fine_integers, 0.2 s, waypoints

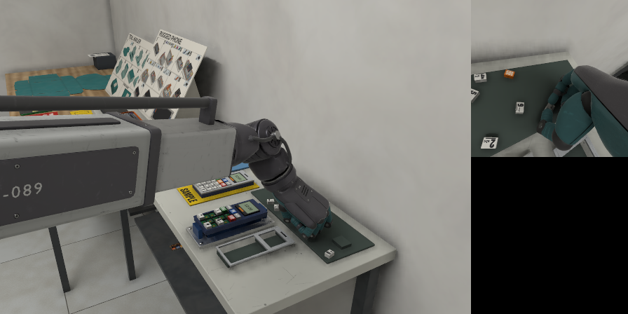R 737 -4 5, 17 22 -96, 41 -90 -13, 0, tips 19 35 105, 20 58 103, 7 33 81, -8 30 73, -17 31 64. Base. Camera 176 -379 479, 63 64 -43, 72 -70 1
73671,-435,522,-28820,-6055,-3235,0,1865,3500,10468,2004,5809,10302,689,3345,8074,-823,2996,7318,-1653,3079,6416,0,0,0

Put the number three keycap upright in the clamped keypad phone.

73380,-148,1806,-28973,-5617,-3144,0,1808,4196,10016,1982,5307,10092,681,3247,7677,-823,2895,6920,-1556,2971,6018,7,0,-1
